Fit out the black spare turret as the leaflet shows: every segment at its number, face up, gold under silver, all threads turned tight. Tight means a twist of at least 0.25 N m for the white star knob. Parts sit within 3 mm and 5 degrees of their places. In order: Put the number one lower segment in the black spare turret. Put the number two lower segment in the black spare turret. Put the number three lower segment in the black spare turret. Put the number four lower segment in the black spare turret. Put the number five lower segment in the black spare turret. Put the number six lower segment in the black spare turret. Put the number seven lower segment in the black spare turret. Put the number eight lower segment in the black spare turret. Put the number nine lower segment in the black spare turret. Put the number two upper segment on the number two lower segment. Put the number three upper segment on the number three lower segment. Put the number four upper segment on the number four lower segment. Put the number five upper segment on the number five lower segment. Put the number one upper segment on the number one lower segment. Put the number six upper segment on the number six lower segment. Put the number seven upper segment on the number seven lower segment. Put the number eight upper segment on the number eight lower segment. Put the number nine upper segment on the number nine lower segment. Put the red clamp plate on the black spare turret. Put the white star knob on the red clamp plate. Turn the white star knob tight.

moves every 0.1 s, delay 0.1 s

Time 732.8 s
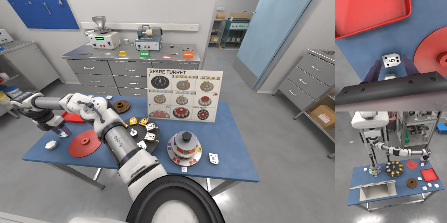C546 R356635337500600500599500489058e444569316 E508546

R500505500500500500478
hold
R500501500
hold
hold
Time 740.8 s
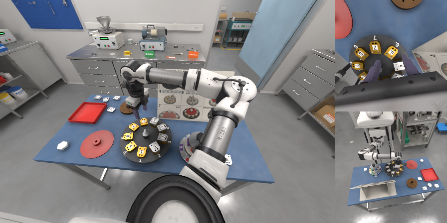C546 R466608351500600500542500591058e549552320 E508546

B496540500
B496542500
B497543500
B496544500
B496545500
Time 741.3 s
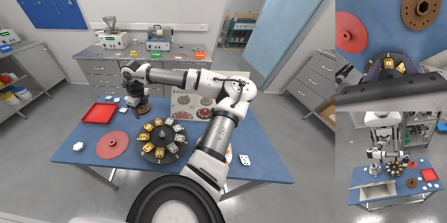C546 R466608351500600500542500591058e549552320 E508546

B496545500
B496545500
B496544499
B496544499
B496542500
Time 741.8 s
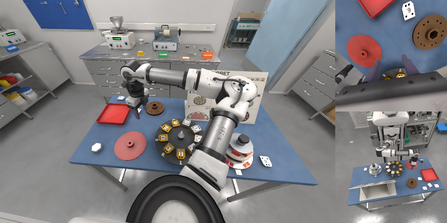C546 R466608351500600500542500591058e549552320 E508546

B497540500
B497538500
B497536500
B497533500
B497529500
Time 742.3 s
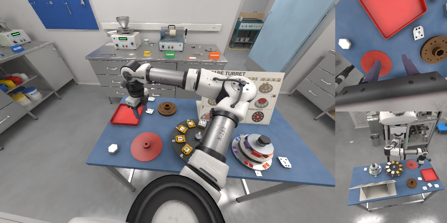C546 R466608351500600500542500591058e550552320 E508546

B498526500
B498522500
B498519499
B498514500
B499510500
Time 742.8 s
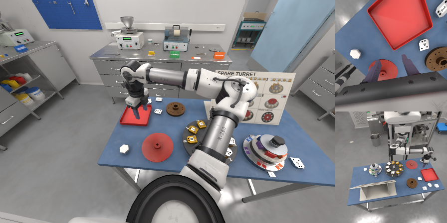C546 R466608351500600500542500591058e551552320 E508546

B500506500
hold
hold
hold
E495501
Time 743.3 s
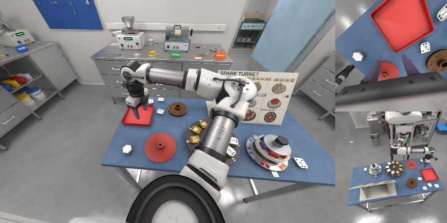C546 R466608351500600500542500591058e551552320 E508546

E476504
E451508
E434510
E439510
hold
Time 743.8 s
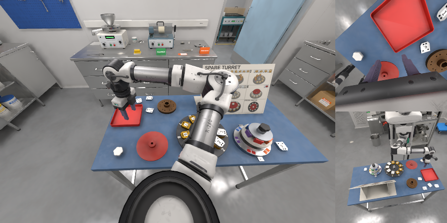C548 R443607343500600500524500597058e533551328 E497548

hold
hold
hold
hold
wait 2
R498500506500503500500
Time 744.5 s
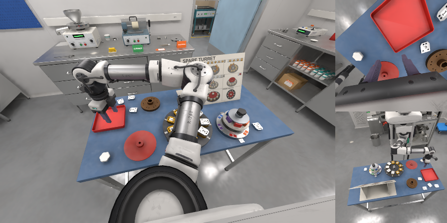C549 R432607337500600500514500599058e523551331 E491549

R496500515500507500500
R493500529500514500500
R490501542500521500492
R487506554500527500500
R485513562500531500500
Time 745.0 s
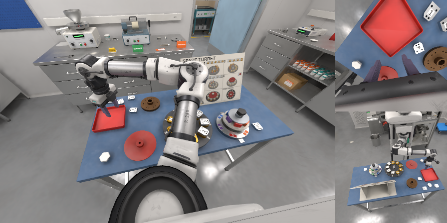C549 R429607351500600499538501593058e517551333 E491549

R484525567500533500500
R484535567501532500500
R485540559501529500500
R487538549501525500500
R492528535502517500500
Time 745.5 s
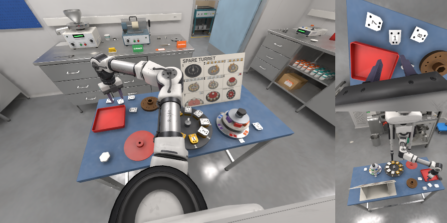C549 R421622383500600499581501559050e497562338 E491549

R495518521502510500500
R498508510501505500500
R499503503
hold
hold
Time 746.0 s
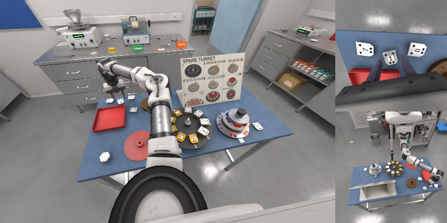C549 R419629391500600500588500547050e492566338 E491549

R499505500
R498510499500499500500
R498514499
R499514499
R500510500
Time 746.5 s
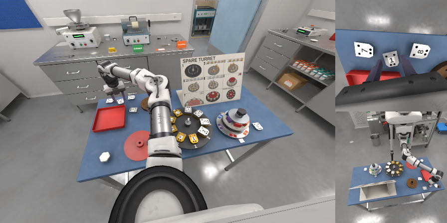C549 R418633391500600500588500548050e492568338 E491549

R501505500501500500478
R501502500
R500501500
hold
hold
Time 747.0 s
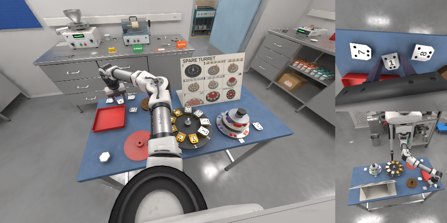C549 R419635391500600501588500548044e492569338 E491549

hold
hold
hold
R500496500499500500500
R500490500
R501480499
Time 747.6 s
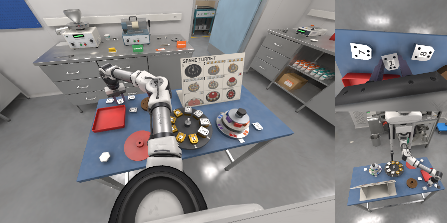C549 R419634391500600500588500548038e492568338 E491549

R505472497
R513465492
R523462485499501500500
R536466476499503500500
R546474468500504500500
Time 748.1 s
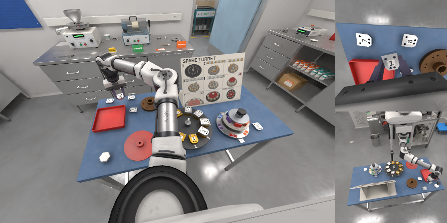C549 R428617385500600500589500546038e505557336 E491549

R554484463500504500500
R557492461499504500500
R557497461498504500500
R557499461499504500500e560495471
R557500460499504500500
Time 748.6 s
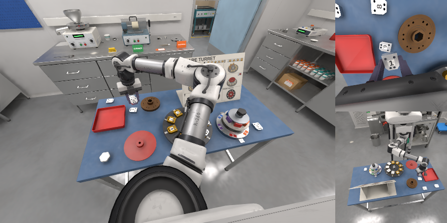C549 R457613365499600500592500540038e539550325 E491549

R557500460499504500500
R557499460499505500500
R557500461499505499500
R557500461499504499500
R557500461499504500500
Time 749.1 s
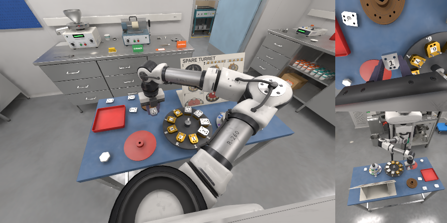C549 R487613345500600500595500532038e566548300 E491549

R557500460499504500500
R557500460500504500500
R557500461500504500500
R556500462499504500500e522512425
R549501466499504500500e515514432
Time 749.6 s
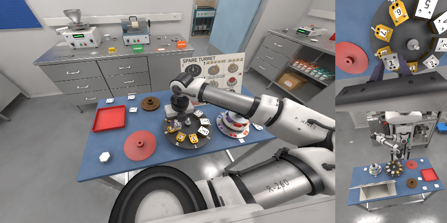C549 R517613325499600500597501525038e584552263 E491549

R541503472500503500500
R529506481500502500500
R518508488
R508506494499501499500
R502502498
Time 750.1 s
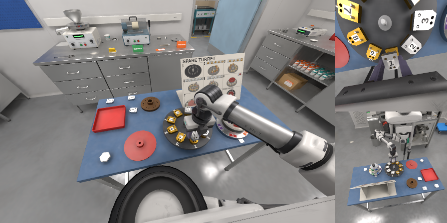C549 R531616315500600499598501522038e586557243 E491549

hold
hold
R501501501
R501503502501500500500
R501504502
R502504502
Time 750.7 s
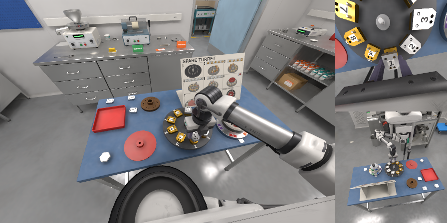C549 R531617316500600500598500522038e586558243 E491549

R501505502
R500505501
R500505500
R500505500
R500505500
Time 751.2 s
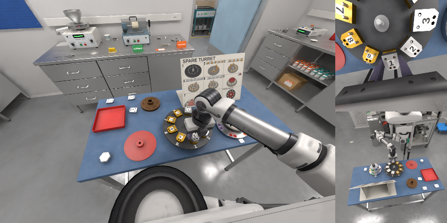C549 R532620316500600500598500521038e587559244 E491549

R500505500
R500505500
R500505500
R500503500
R500500500
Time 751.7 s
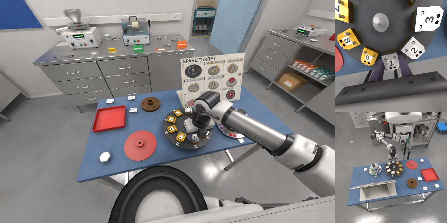C549 R532622317500600500598500521038e587560244 E491549

hold
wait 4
R500500500500500500512
hold
hold
hold
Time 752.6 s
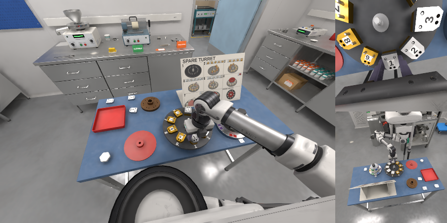C549 R532622317500600500598500521041e587560244 E491549

hold
hold
hold
R500494500
R499487500
R496479502500499500500
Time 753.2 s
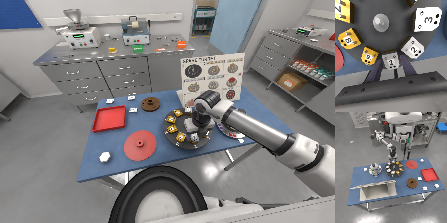C549 R532619317500600500598500521050e587558244 E491549

R492476506500497500500
R482482512500492500500
R472492519500487500500
R461498526500482501500
R452500531500479501500
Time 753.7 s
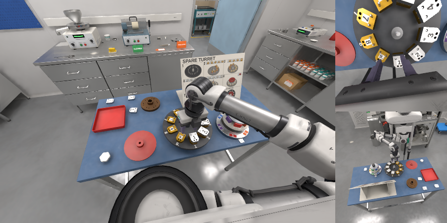C549 R522612323500600500594500535050e586554254 E491549

R448500533500477500500
R447500534500476500500
R447499535501476500500
R447500535501477500500
R446500535501477500500
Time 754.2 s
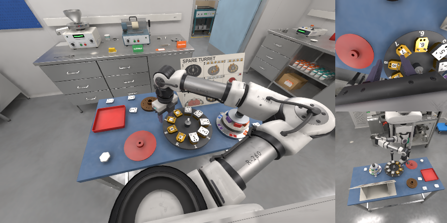C549 R492612342500600500568500574050e570552297 E491549

R446500535500476501500
R447502536500476501500
R447507536501476500500
R447515535501476500500
R448524534501477501500
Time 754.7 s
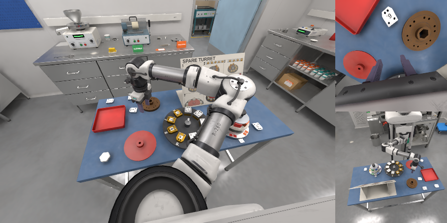C549 R463615360500600499529500596050e545556323 E491549

R455530531501480501500
R463532526501483501500
R474525518501488500500
R484516511501493500500
R494508506501497501500
